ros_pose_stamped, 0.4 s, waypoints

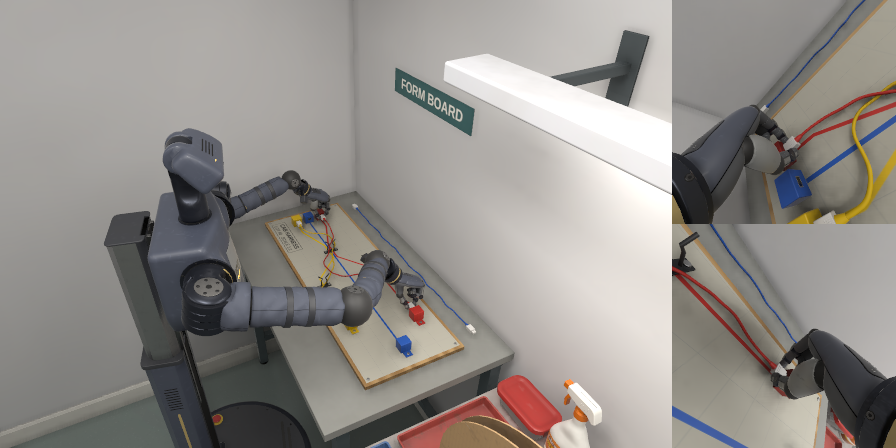R 631 49 29, 10 -25 -96, 93 36 0, 3, tips 20 34 124, 16 59 125, 7 45 63, -10 43 56, -22 42 51. L 436 625 28, 3 12 -99, -99 -14 -4, 2, tips 22 -35 124, 16 -59 126, 7 -45 63, -11 -43 56, -22 -42 51. Base. Camera 228 -1064 1148, 13 81 -57, 98 -18 -4
right_pose: {position: {x: 0.6307, y: 0.0488, z: 0.0289}, orientation: {x: 0.562, y: 0.816, z: -0.076, w: 0.114}}
right_gripper: {position: 0.0028}
right_thumb: {thumb_x: 0.0200, thumb_y: 0.0343, thumb_z: 0.1237}
right_index: {index_x: 0.0159, index_y: 0.0593, index_z: 0.1253}
right_middle: {middle_x: 0.0070, middle_y: 0.0448, middle_z: 0.0631}
right_ring: {ring_x: -0.0099, ring_y: 0.0434, ring_z: 0.0557}
right_little: {little_x: -0.0216, little_y: 0.0417, little_z: 0.0511}
left_pose: {position: {x: 0.4357, y: 0.6250, z: 0.0281}, orientation: {x: -0.754, y: 0.654, z: 0.029, w: 0.054}}
left_gripper: {position: 0.0023}
left_thumb: {thumb_x: 0.0223, thumb_y: -0.0345, thumb_z: 0.1236}
left_index: {index_x: 0.0160, index_y: -0.0590, index_z: 0.1256}
left_middle: {middle_x: 0.0066, middle_y: -0.0447, middle_z: 0.0629}
left_ring: {ring_x: -0.0105, ring_y: -0.0432, ring_z: 0.0557}
left_little: {little_x: -0.0220, little_y: -0.0418, little_z: 0.0508}
base: {forward: 0.0000, left: 0.0000, turn_left: 0.000}

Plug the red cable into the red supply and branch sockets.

right_pose: {position: {x: 0.6344, y: 0.0354, z: 0.0258}, orientation: {x: 0.548, y: 0.828, z: -0.067, w: 0.098}}
right_gripper: {position: 0.0000}
right_thumb: {thumb_x: 0.0189, thumb_y: 0.0623, thumb_z: 0.1117}
right_index: {index_x: 0.0217, index_y: 0.0293, index_z: 0.1106}
right_middle: {middle_x: 0.0069, middle_y: 0.0448, middle_z: 0.0632}
right_ring: {ring_x: -0.0100, ring_y: 0.0435, ring_z: 0.0554}
right_little: {little_x: -0.0211, little_y: 0.0417, little_z: 0.0514}
left_pose: {position: {x: 0.4314, y: 0.6329, z: 0.0262}, orientation: {x: -0.741, y: 0.670, z: 0.015, w: 0.040}}
left_gripper: {position: 0.0000}
left_thumb: {thumb_x: 0.0193, thumb_y: -0.0627, thumb_z: 0.1115}
left_index: {index_x: 0.0219, index_y: -0.0281, index_z: 0.1106}
left_middle: {middle_x: 0.0065, middle_y: -0.0443, middle_z: 0.0632}
left_ring: {ring_x: -0.0108, ring_y: -0.0436, ring_z: 0.0555}
left_little: {little_x: -0.0216, little_y: -0.0417, little_z: 0.0508}
base: {forward: -0.0001, left: 0.0000, turn_left: 0.000}
